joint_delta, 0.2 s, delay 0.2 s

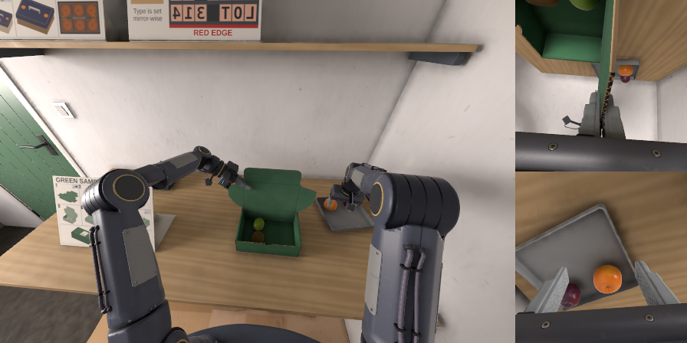R joints -19 42 -39 79 7 50 -4, 588 -294 982, 22 -5 -97, 18 98 -1, 78. L joints 13 44 17 67 24 72 -98, 581 103 1071, 0 -82 -57, 100 0 0, 3. Torso joints 524. Base. Camera 54 15 1557, 79 8 -61, 10 -100 0

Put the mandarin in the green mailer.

R570616526322531513533503 L500500500500500500499502 B500500500
